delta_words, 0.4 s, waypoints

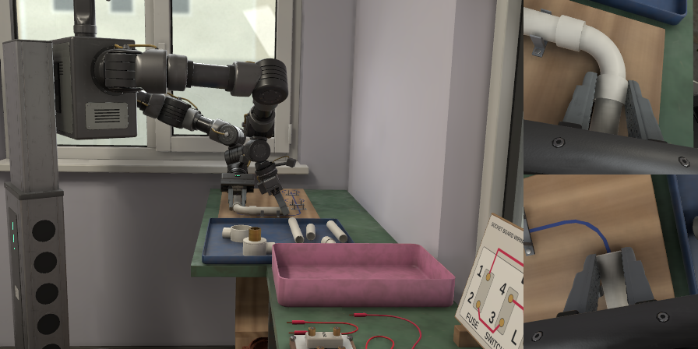R 80 406 1722, 44 90 1, 3 0 -100, 23. L -73 407 1767, 3 66 -75, -100 -2 -6, 29. Base. Camera 437, 0 17 99, 100 -2 0

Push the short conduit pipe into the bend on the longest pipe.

R left 7 down 2 away 1 tipleft 2 close 23 L right 8 down 1 tipaway 1 ccw 1 tipright 1 close 29
